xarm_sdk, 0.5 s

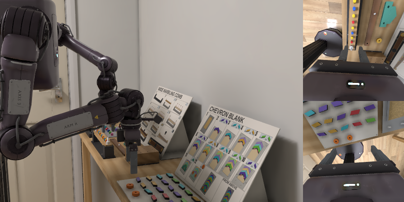R 360 -105 124, 0 0 -100, 0 -100 0, 110. L 313 378 123, 1 0 -100, 99 16 1, 33. Base. Camera 229 -1284 531, 16 97 -17, 99 -17 -1
right.set_servo_cartesian([360.0, -104.8, 124.1, 179.9, 0.1, 0.0])
right.set_gripper_position(850)
left.set_servo_cartesian([312.8, 377.7, 123.1, 179.7, 0.0, 99.3])
left.set_gripper_position(252)
base.move(0.0, 0.0, 0.0)

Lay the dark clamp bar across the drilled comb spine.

right.set_servo_cartesian([360.4, -104.2, 124.0, 180.0, 0.1, 0.0])
left.set_servo_cartesian([342.1, 490.5, 98.8, 180.0, 0.0, 99.4])
left.set_gripper_position(314)
